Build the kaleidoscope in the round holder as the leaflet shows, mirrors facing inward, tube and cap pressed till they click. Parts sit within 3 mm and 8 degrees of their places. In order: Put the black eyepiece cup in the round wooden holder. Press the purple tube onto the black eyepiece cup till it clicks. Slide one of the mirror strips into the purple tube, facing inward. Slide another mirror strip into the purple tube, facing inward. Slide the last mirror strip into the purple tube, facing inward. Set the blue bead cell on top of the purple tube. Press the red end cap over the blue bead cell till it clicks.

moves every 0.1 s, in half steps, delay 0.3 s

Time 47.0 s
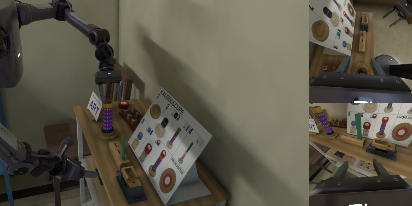C526 R453687481551557564578500437076e401582401 L466658560522580445407500463062e396579645

L532496401
L530498400499500498500
L531496405497500497500
L525496420
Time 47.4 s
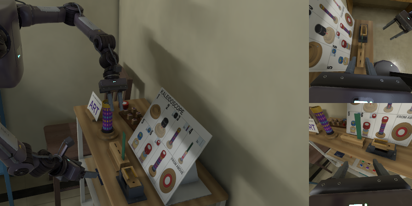C526 R453687481551558564578500437076e401582401 L473658539522580444407500462028e408581635

L518498441
L507498471
L499496494
hold
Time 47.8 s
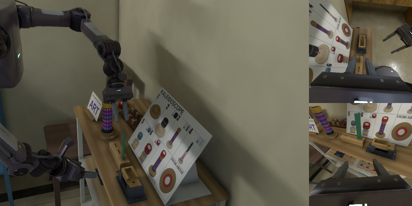C526 R453687481551558564578500437076e401582401 L481658518523579443407500463028e421584617

L497498503
hold
hold
L501514494
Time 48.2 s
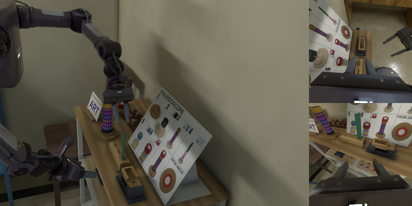C526 R453687481551558564578500437076e401582401 L481658517523579443407500462028e421584616

L503530488
L501536488500498500500
L502536490
L499532496
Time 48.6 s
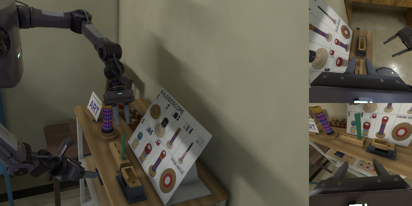C526 R453687481551557564578500437076e401582401 L481660516523579443407500462028e422585615

L498524500
L498512501
hold
hold
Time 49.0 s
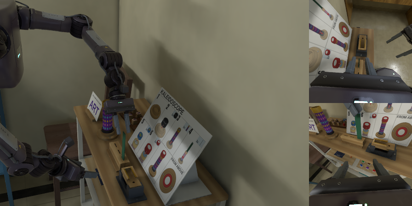C526 R453687481551557564578500437076e401582401 L482668514523579443408500462028e423589611

L497500503500500500472
hold
L498498501
hold
hold
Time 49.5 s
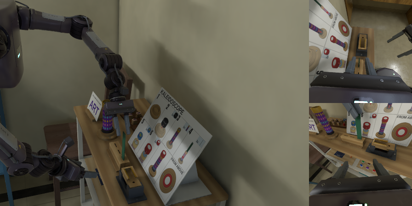C526 R453687481551557564578500437076e401582401 L482669514524579443408500462028e422590611

hold
hold
hold
hold
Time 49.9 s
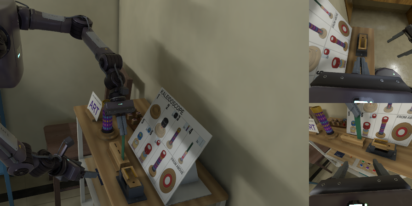C526 R453687481551557564578500437076e401582401 L482669514524579443408500462002e422590611

hold
L498472501
L498444501
L497420503
L492406506500498500500
L493400513500494500500
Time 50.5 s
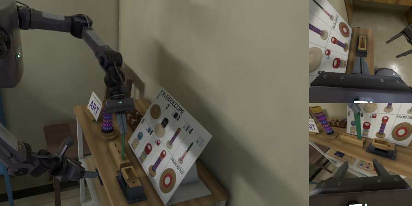C526 R453687481551557564578500437076e401582401 L482663514524579443408500461002e423587612

L492400517500492500500e493448519
L488402524500488500500e488450526
L486404532500484500500e484454525
L485408539500480500500e479456530
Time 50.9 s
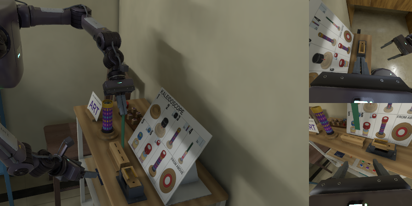C526 R453687481551557564578500437076e401582401 L481642516526579444409500458002e421577617

L481412547500476500500
L476420556500472500500
L475432564500468500500
L474448568500466500500
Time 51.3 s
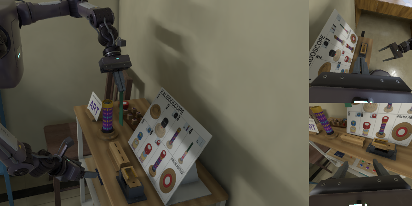C526 R453687481551557564578500437076e401582401 L478621525535579449417500444002e416567624

L474466568500466502500
L474482568500466500500
L472494567500466500500
L471506569500466500500
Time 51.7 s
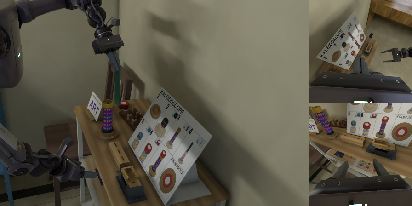C526 R453687481551557564578500437076e401582401 L473609539546579459434500425002e408561633

L471514569500466500500e467498525
L471524569502464500500e469500526
L471532569502464500500e475506521
L472538567500466500500e470506524
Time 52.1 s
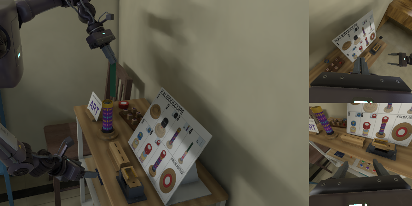C526 R453687481551557564578500437076e401582401 L468610552555579471453500412002e401561639

L473544563500468500500e471498520
L479546546500478502500e481502512
L488544524500490502500
L494528509500496500500
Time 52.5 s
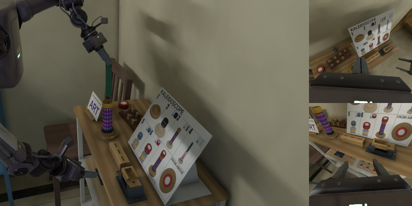C526 R453687481551557564578500437076e401582401 L462618567560579486478500402002e394562644

L498508501
hold
hold
L496508501
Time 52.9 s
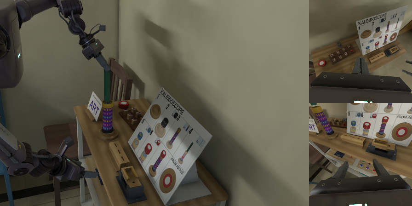C526 R453687481551558564578500437076e401582401 L460625572561579491486500401002e391564647

L496520501
L498522501
L500518502
L498510501
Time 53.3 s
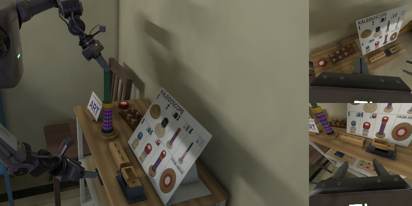C526 R453687481551557564578500437076e401582401 L460628572561579491486500401002e392565647

L496502501
hold
hold
L498520501
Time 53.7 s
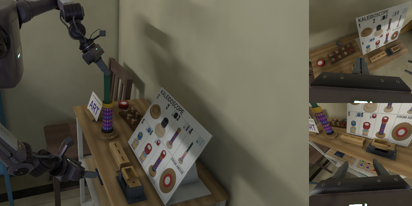C526 R453687481551558564578500437076e401582401 L460630572561579491486500401002e392566647

L498544501
L498560501
L498568501
L498572501e501532502
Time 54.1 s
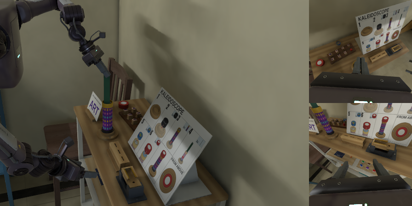C526 R453687481551557564578500437076e401582401 L460634572561579491486500401002e392567647

L498570501
L496564501
L496558501
L498544501
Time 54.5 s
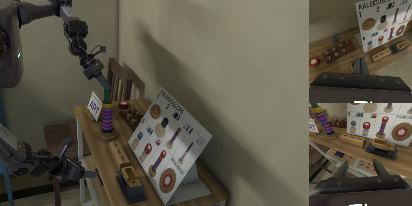C526 R453687481551557564578500437076e401582401 L460649572561579491486500401002e393575647

L498530501500500500540
L498514501500500500540
L496504499500500500540
L498500501500500500540
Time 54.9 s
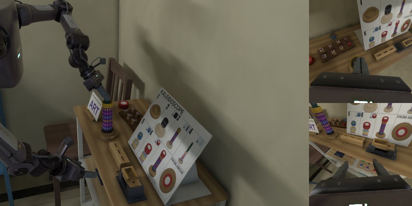C526 R453687481551558564578500437076e401582401 L460662572561579492486500401002e392582647

L498498501500500500540
L498498501500500500534
hold
hold
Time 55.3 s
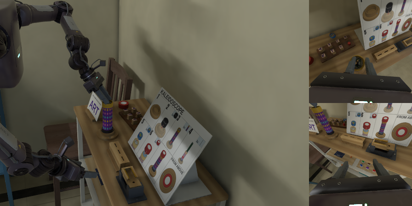C526 R453687481551557564578500437076e401582401 L460662572561579492486500401042e392583647

hold
hold
hold
hold
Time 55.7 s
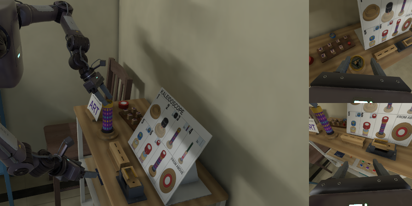C526 R453687481551557564578500437076e401582401 L460662572561579492486500401063e393583647

L510486511500498500500
L525478524500494498500
L545494544499490498500
L562516558498486500500
L571528564500484500500e512506495
L571532564500484498500e516506492
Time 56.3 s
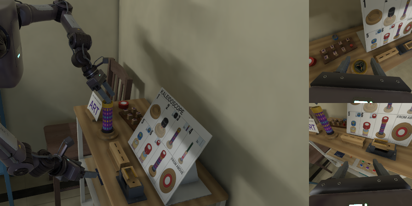C526 R453687481551557564578500437076e401582401 L466660577562579494490500400063e392582648

L570534562501486496500e517510490
L568538561500486498500
L566542561500486498500
L564546558500486498500
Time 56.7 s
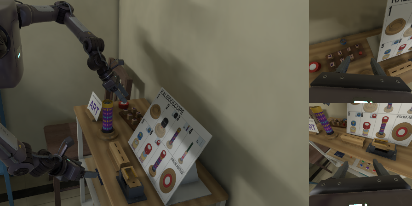C526 R453687481551558564578500437076e401582401 L483668591562578501502500400063e394583646

L562550558500486498500
L561552555500486498500
L559556553499486498500
L556556550499488498500
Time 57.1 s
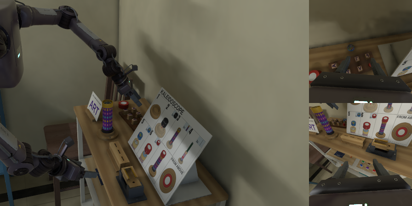C526 R453687481551558564578500437076e401582401 L498678604562578509513500401063e400589641

L544548541500490498500
L530534530500492498500
L515518516500496498500
hold
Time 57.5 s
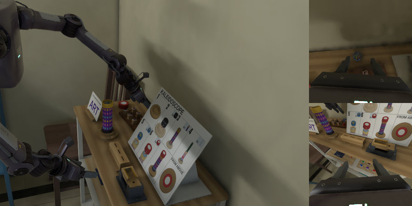C526 R453687481551558564578500437076e401582401 L511690615562577514522500403063e407596632

hold
hold
L508514502
L516528504
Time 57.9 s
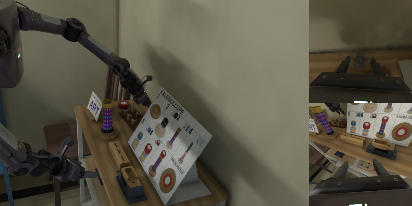C526 R453687481551557564578500437076e401582401 L513693617562577516524500403063e409598630

L514536501
L510534502
L501532502
L500524502
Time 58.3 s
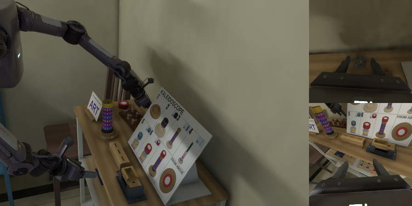C526 R453687481551558564578500437076e401582401 L516698618562577515524500403063e411602625

L496514501
hold
hold
L498498501
